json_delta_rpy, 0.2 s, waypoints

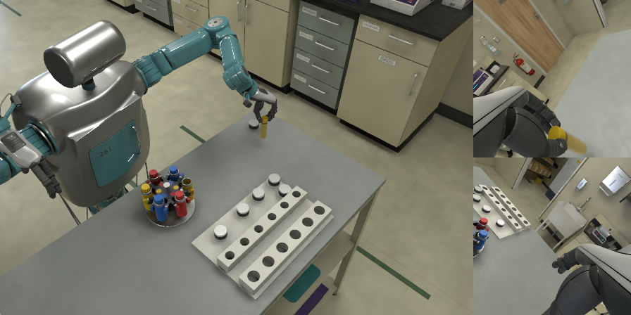R 299 -314 322, 0 0 -100, 100 -1 0, 96, tips 15 -12 123, 21 106 124, 4 106 125. L 501 398 129, 0 0 -100, -51 -86 0, 17, tips 15 -31 124, 21 -63 125, 4 -63 125. Base. Camera 1035 -568 1016, -40 59 -70, 83 56 1

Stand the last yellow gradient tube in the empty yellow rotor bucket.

{"right": {"position": {"x": 0.6, "y": 0.8, "z": -0.4}, "rotation": {"roll": 0.2, "pitch": 0.1, "yaw": 0.6}, "thumb": {"thumb_x": 0.0, "thumb_y": 0.1, "thumb_z": 0.0}, "index": {"index_x": 0.0, "index_y": -0.1, "index_z": 0.0}}, "left": {"position": {"x": -10.0, "y": -91.7, "z": 30.0}, "rotation": {"roll": -0.3, "pitch": 0.1, "yaw": 0.8}, "grip": 0.01, "thumb": {"thumb_x": 2.0, "thumb_y": -19.0, "thumb_z": -7.0}, "index": {"index_x": 0.2, "index_y": 13.1, "index_z": -5.0}, "middle": {"middle_x": 0.0, "middle_y": 6.0, "middle_z": -3.0}}, "base": {"forward": -0.5, "left": -0.1, "turn_left": -0.1}}
